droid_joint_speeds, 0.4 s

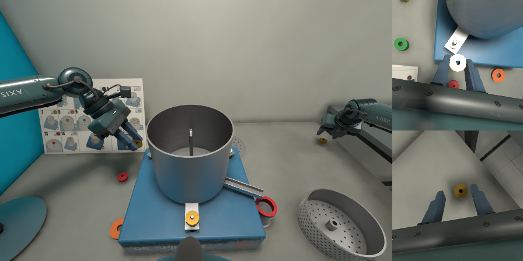R joints 89 51 -114 41 -81 45 21, 628 -589 52, 44 -23 -87, -47 -88 -1, 47. L joints 103 51 -103 95 -57 69 -60, 477 167 166, -5 -49 -87, -99 12 -1, 27. Torso joints 270. Base. Head -2 38. Camera 116 -3 490, 79 -3 -62, -3 -100 0

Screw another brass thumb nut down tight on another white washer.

[-0.03, -0.05, 0.01, -0.11, 0.02, 0.02, 0.02, 0.57, 0.01, -0.17, -0.05, -0.16, 0.08, 0.03, -0.14, 0.84, -0.001, 0.000, 0.000, 0.000, 0.00, 0.00]
